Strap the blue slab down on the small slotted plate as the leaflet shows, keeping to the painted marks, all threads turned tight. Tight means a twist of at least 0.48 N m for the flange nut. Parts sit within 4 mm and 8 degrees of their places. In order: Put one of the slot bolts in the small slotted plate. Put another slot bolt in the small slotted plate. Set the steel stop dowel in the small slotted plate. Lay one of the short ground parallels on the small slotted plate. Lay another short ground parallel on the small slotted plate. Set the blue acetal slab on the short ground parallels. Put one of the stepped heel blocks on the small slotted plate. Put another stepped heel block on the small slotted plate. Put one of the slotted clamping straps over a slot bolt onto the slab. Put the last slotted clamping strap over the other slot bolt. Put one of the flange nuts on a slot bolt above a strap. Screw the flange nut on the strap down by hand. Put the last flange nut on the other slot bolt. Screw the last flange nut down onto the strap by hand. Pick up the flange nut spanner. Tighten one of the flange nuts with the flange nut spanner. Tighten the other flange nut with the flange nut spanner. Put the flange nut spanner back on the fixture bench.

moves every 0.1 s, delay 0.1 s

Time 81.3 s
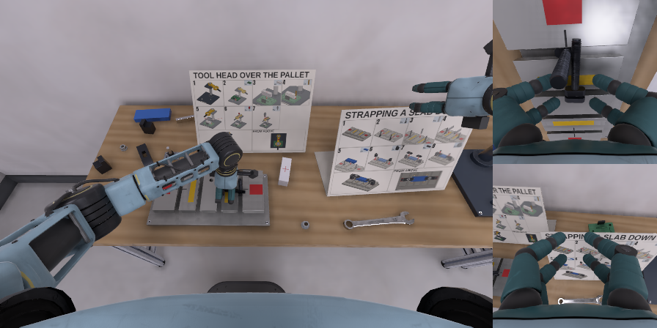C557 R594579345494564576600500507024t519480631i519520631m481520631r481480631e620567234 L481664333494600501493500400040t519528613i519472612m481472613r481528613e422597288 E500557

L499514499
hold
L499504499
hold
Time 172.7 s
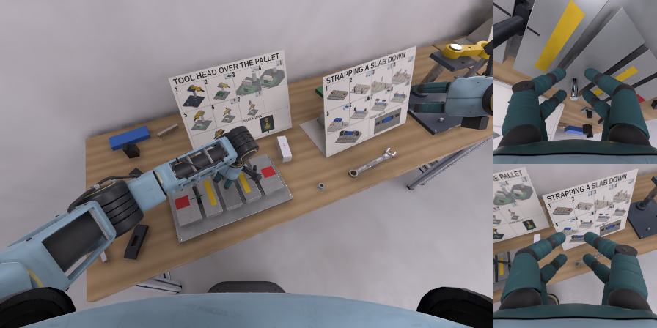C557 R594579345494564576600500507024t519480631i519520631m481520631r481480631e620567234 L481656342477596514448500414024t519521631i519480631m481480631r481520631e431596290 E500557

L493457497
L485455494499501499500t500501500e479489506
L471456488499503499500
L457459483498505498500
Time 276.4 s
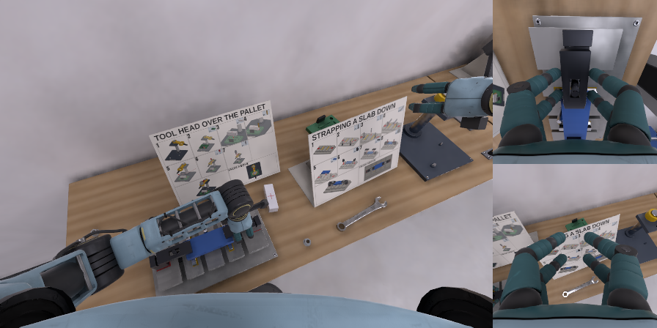C557 R594579345494564576600500507024t519480631i519520631m481520631r481480631e620567234 L491672305501600500536499407042t519529631i519471631m481471631r481529631e422610268 E500557

hold
hold
hold
L499492499
L498482499
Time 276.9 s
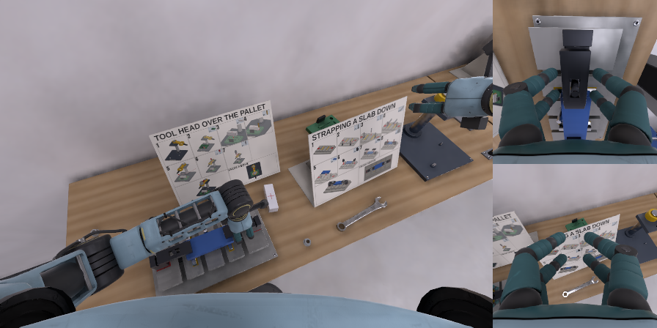C557 R594579345494564576600500507024t519480631i519520631m481520631r481480631e620567234 L491672305502600500536499407047t519532631i519469631m481469631r481531631e422610268 E500557

L496468499500499500500
L492460499500497500500t500495500i500505500m500505500r500495500
L476464499500491500500e479494500
L457474498500485501500t500495500i500505500m500505500
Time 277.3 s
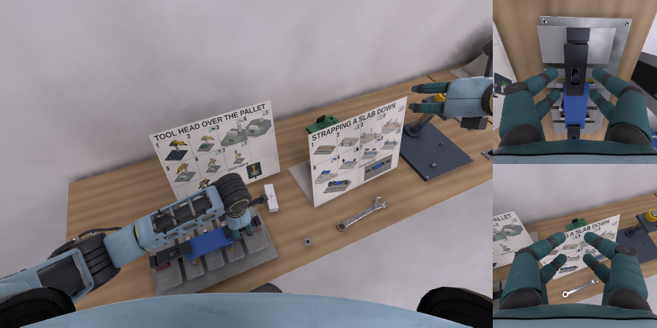C557 R594579345494564576600500507024t519480631i519520631m481520631r481480631e620567234 L488661305502600500539500408040t519528631i519472631m481472631r481528631e419609269 E500557

L437489498499477501500t500497499i500506499m500506499r500494499
L425500497499473501500t500490498i500517496m500517496r500484496
L419506497499470501500t500497500i500506499m500506499r500495499
L417508497500469501500t500502501i500496501m500496501r500504501
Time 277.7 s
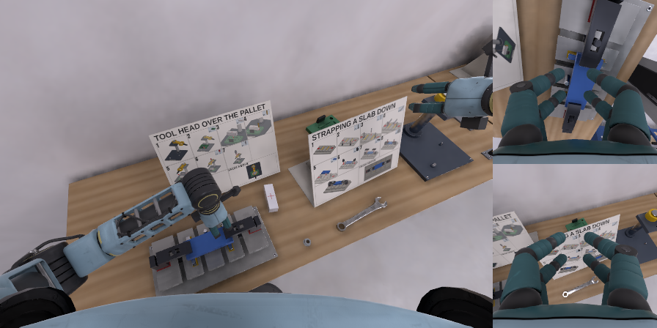C557 R594579345494564576600500507024t519480631i519520631m481520631r481480631e620567234 L467659305502600500562499422021t519521630i519483629m481483629r481518629e403606261 E500557

L417508497500469501500e449472465
L417509497500469501500e452467467
L417509497500470501500e456463470
L417509498500470501500e461461473
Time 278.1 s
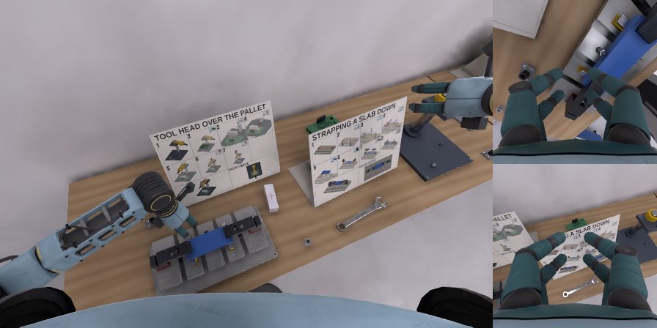C557 R594579345494564576600500507024t519480631i519520631m481520631r481480631e620567234 L440662304502600500585499448034t519525631i519475631m481475631r481525631e387596250 E500557

L417508498500469501500
L417508498500469501500
L417508497500469501500
L418508497500470501500
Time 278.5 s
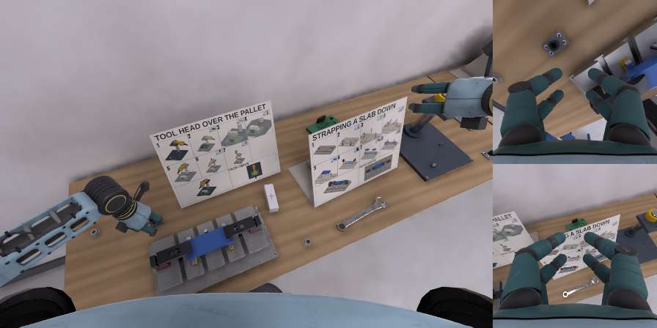C557 R594579345494564576600500507024t519480631i519520631m481520631r481480631e620567234 L414665304501600500598499480034t519525631i519475631m481475631r481525631e377583243 E500557

L418508497500469501500
L418508498500469501500
L418508498500469501500
L419508498500470501500
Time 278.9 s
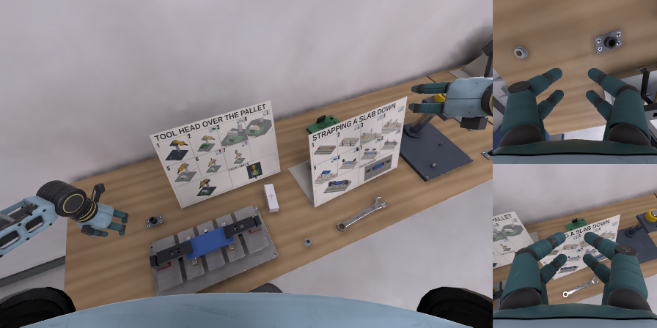C557 R594579345494564576600500507024t519480631i519520631m481520631r481480631e620567234 L387668304501600500599499515034t519525631i519475631m481475631r481525631e372574240 E500557

L427511498500473501500
L438515497500478502500
L459520498500485502500
L478522498500492501500
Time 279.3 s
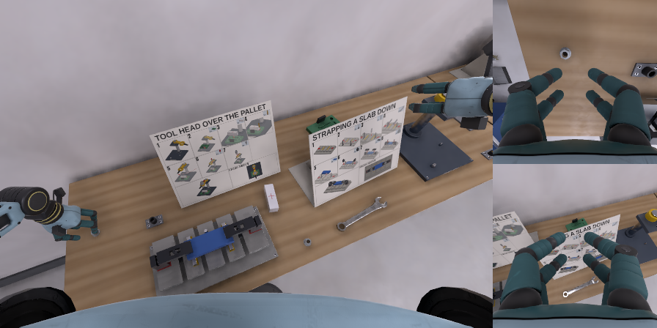C557 R594579345494564576600500507024t519480631i519520631m481520631r481480631e620567234 L366672304501600500591499541034t519525631i519475631m481475631r481525631e373576240 E500557

L493517499
hold
hold
hold
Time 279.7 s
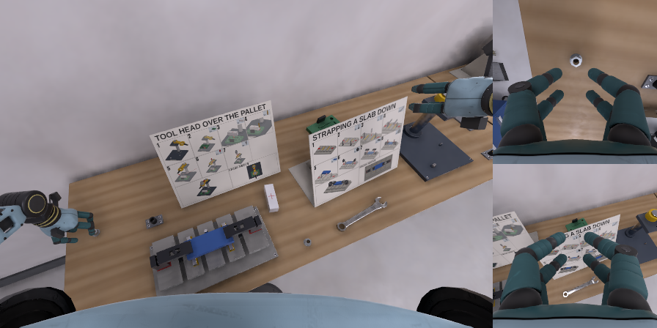C557 R594579345494564576600500507024t519480631i519520631m481520631r481480631e620567234 L364677304500600500590500544034t519525631i519475631m481475631r481525631e375580241 E500557

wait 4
L501500499
hold
hold
L501506498
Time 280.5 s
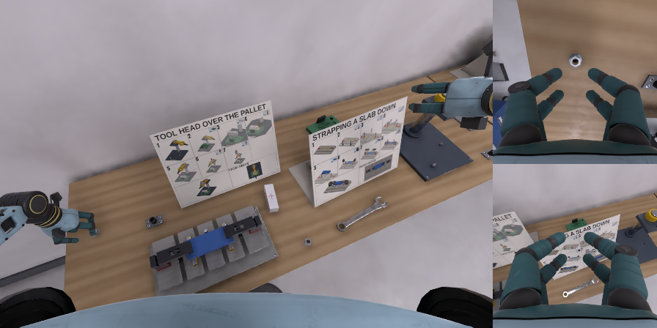C557 R594579345494564576600500507024t519480631i519520631m481520631r481480631e620567234 L364677304500600500590500543034t519525631i519475631m481475631r481525631e375580241 E500557

L502512498
L502522498500499501500
L502527498
L502529498
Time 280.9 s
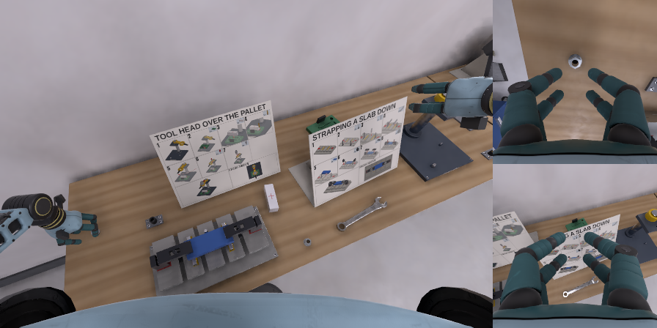C557 R594579345494564576600500507024t519480631i519520631m481520631r481480631e620567234 L364683304500600500590500544034t519525631i519475631m481475631r481525631e378585242 E500557

L501527499
L501523499
L501517499
L501511499
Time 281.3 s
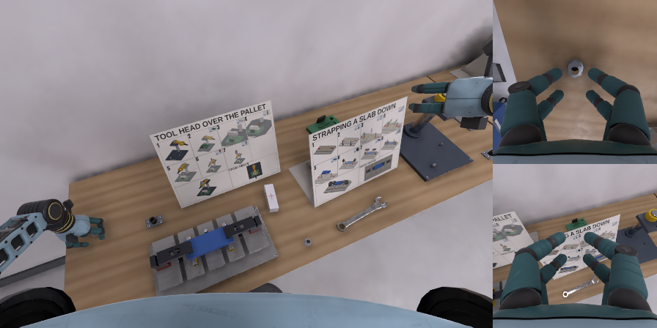C557 R594579345494564576600500507024t519480631i519520631m481520631r481480631e620567234 L365691304500600500590500544034t519525631i519475631m481475631r481525631e382591244 E500557

hold
hold
Lt500495500i500505500m500505500r500496500
hold
